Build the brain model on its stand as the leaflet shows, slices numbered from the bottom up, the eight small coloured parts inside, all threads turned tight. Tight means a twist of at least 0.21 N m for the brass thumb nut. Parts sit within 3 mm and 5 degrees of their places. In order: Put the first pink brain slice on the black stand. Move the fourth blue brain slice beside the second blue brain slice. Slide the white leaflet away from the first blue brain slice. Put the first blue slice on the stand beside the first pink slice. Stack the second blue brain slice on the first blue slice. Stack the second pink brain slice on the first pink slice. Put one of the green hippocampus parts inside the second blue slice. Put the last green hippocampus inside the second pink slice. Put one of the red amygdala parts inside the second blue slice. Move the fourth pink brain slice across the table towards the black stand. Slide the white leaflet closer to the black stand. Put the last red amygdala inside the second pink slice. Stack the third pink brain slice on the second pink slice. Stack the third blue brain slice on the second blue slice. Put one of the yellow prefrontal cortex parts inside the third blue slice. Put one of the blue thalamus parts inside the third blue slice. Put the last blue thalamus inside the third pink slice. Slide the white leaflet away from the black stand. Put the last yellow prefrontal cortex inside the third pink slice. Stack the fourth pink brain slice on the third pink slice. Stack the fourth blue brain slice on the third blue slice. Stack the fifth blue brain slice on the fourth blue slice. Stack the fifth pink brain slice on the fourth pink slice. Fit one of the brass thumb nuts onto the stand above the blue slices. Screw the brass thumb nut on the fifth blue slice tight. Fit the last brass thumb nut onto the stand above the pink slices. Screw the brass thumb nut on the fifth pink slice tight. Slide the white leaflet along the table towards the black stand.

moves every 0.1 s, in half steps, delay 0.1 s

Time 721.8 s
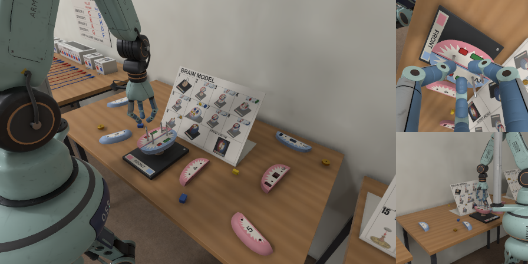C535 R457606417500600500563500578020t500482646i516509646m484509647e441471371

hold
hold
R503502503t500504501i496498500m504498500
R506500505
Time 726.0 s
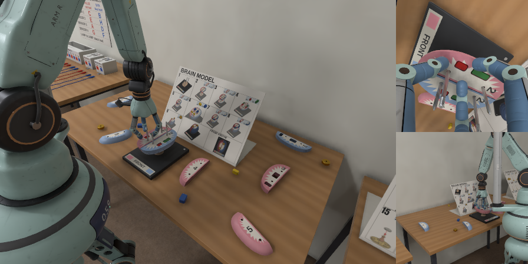C535 R458622418500600500562500578044t500467646i525514646m475514647e449481385

R500424500
R500426500m499501500
R500438500
R500466500
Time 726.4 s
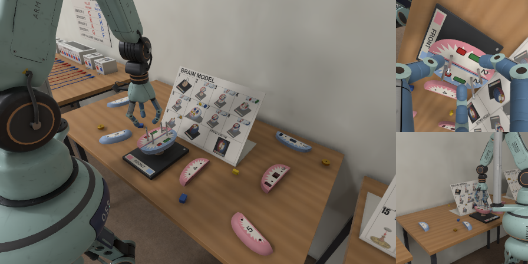C535 R458607418500600500563500578054t500464646i530518646m470517647e443473374

hold
R500500503
hold
R500500500t500505500i495497500m505497500
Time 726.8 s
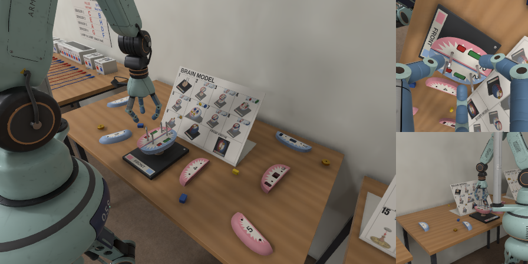C535 R458604418500600500563500578054t500464646i530518646m470517647e441471371

Rt500511500i490494500m511494500
Rt500511500i490494500m511494500
Rt500511500i490494500m511494500
Rt500511500i490494500m510494499
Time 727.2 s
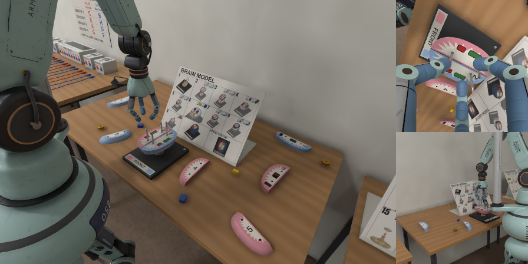C535 R458604418500600500563500578031t500476646i521512647m480511647e441471371

Rt500510500i491495500m505497500
Rt500504500i495497500m505497500
Ri498499499m502499499
Rt500504498i494497497m507496497
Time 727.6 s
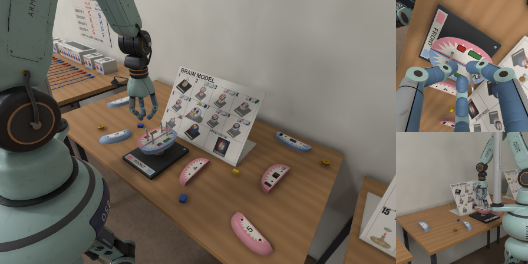C535 R458604418500600500563500578015t500485646i513508647m486508647e441471371

Rt500502500i497498499m503498499
Rt500505498i494497497m505497497
Rt500504498i494497497m505497497
Rt500499501i503502502m497502502
